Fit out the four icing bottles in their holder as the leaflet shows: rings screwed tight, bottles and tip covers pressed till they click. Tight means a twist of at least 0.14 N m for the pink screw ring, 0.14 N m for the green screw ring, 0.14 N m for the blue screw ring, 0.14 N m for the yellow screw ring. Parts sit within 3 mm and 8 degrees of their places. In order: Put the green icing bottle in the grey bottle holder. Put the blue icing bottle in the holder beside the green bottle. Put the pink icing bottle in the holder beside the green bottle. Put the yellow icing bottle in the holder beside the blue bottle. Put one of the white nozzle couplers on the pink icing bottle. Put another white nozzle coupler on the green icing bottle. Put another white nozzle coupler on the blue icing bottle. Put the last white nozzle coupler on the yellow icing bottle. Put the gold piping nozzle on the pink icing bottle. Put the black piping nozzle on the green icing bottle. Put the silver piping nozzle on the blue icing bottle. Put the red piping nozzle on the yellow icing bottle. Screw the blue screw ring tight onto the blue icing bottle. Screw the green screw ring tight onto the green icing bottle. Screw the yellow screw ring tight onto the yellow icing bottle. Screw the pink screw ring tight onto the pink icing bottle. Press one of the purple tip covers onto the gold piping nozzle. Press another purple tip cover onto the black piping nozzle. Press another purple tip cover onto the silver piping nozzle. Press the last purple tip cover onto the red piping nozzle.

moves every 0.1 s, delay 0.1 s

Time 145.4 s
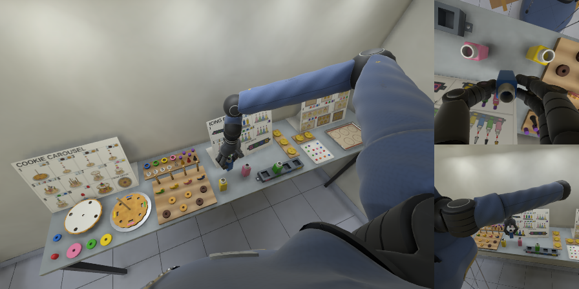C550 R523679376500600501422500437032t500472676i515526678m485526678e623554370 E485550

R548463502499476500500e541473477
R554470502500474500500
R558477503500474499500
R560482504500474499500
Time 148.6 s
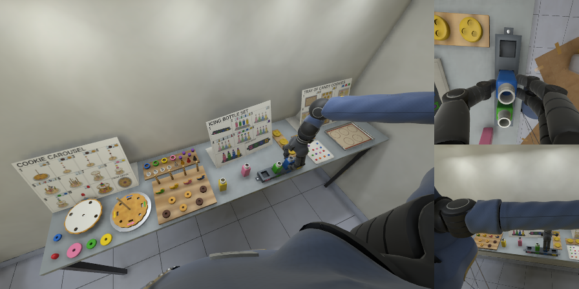C550 R604697383500600499536500407032t500472676i515526678m485526678e677553321 E485550

R499512499e492501513
R499509499
R500510499
R500510499
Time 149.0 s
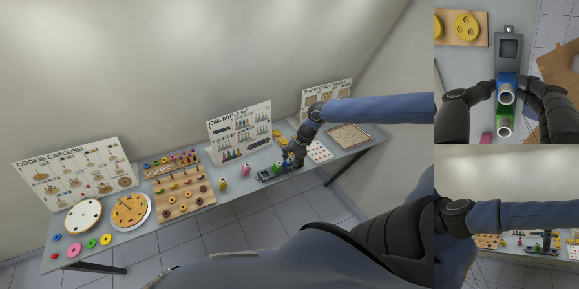C550 R604699384500600500536500407032t500472675i515526677m485526677e676552324 E485550

hold
hold
R500506498
R500502498
R500499498
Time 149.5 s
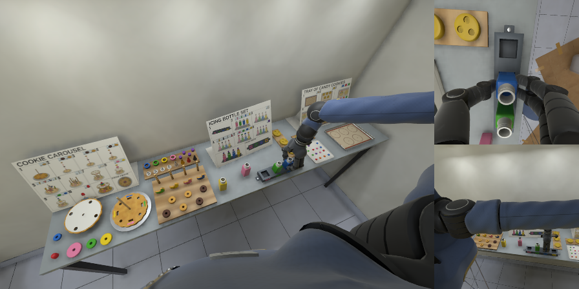C550 R604698383500600500536500407032t500472675i515526677m485527677e676552324 E485550

R500496498
hold
hold
Rt500517494i500486496m500486496
R499497499t500506498i500495499m500495499
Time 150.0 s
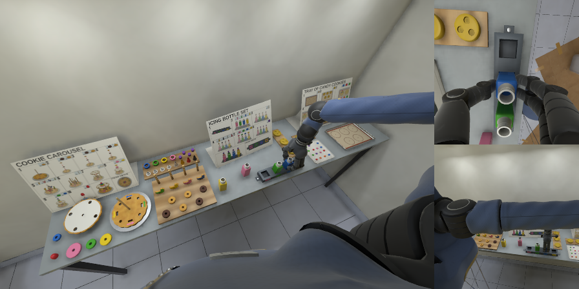C550 R604698382500600500536500407033t500471676i515527678m485527678e676552322 E485550

Rt500499500i500501500m500501500
Rt500498500i500502500m500502500
Rt500497500i500503500m500503500
Rt500496500i500504500m500504500
Rt500495500i500505500m500505500
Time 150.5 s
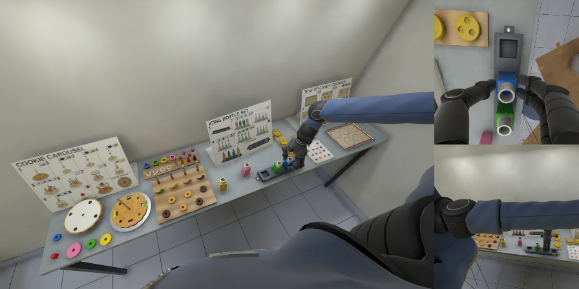C550 R604698383500600500536500407040t500468676i515530678m485530678e676552322 E485550

Rt500497500
Ri500503500
Rt500499500
hold
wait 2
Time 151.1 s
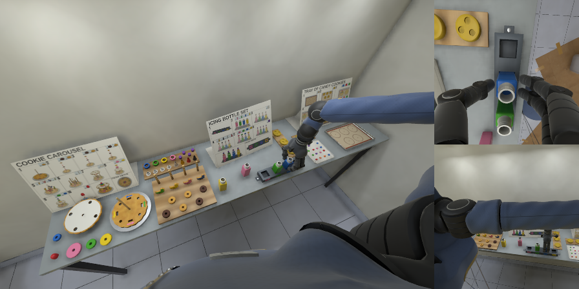C550 R604698383500600500536500407048t500464676i515534678m485534678e676552322 E485550

hold
R500499498
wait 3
R499491499i500501500m500501500
R498481498
